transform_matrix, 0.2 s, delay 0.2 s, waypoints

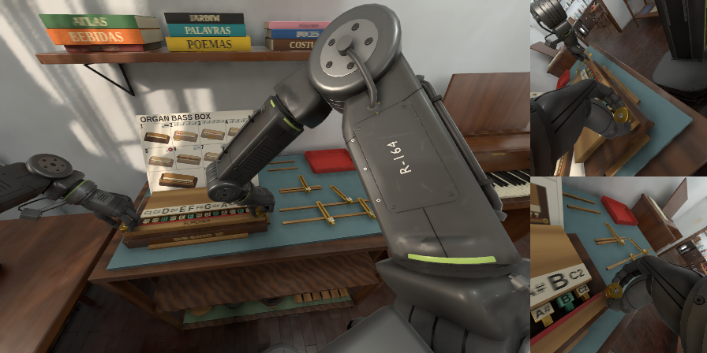R 451 -160 95, 0 0 -100, 15 -99 0, 24, tips 13 21 105, 20 58 105, 6 57 106, -8 34 56, -18 33 50. L 554 206 95, 0 0 -100, 42 91 0, 25, tips 13 -19 104, 20 -57 105, 5 -58 105, -8 -34 55, -18 -33 50. Base. Head -24 40. Camera 132 -34 520, 70 -31 -64, -41 -91 0
right matrix: 0.988 0.152 -0.004 0.451 0.152 -0.988 -0.003 -0.160 -0.005 0.003 -1.000 0.095; gripper: 0.024; thumb: 0.013 0.021 0.105; index: 0.020 0.058 0.105; middle: 0.006 0.057 0.106; ring: -0.008 0.034 0.056; little: -0.018 0.033 0.050
left matrix: -0.905 0.424 -0.002 0.554 0.424 0.905 0.002 0.206 0.003 0.001 -1.000 0.095; gripper: 0.025; thumb: 0.013 -0.019 0.104; index: 0.020 -0.057 0.105; middle: 0.005 -0.058 0.105; ring: -0.008 -0.034 0.055; little: -0.018 -0.033 0.050
base: 0.000 0.000 0.000
head: -0.419 0.697

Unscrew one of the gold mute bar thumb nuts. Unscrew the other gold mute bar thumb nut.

right matrix: 0.766 0.643 -0.003 0.451 0.643 -0.766 0.002 -0.160 -0.001 -0.003 -1.000 0.094; gripper: 0.006; thumb: 0.015 0.047 0.095; index: 0.018 0.045 0.102; middle: 0.004 0.045 0.100; ring: -0.008 0.034 0.052; little: -0.017 0.033 0.047
left matrix: -0.996 -0.089 0.000 0.554 -0.089 0.996 0.003 0.205 0.000 0.003 -1.000 0.095; gripper: 0.007; thumb: 0.015 -0.045 0.096; index: 0.018 -0.046 0.102; middle: 0.005 -0.046 0.101; ring: -0.008 -0.034 0.052; little: -0.018 -0.033 0.046
head: -0.416 0.697
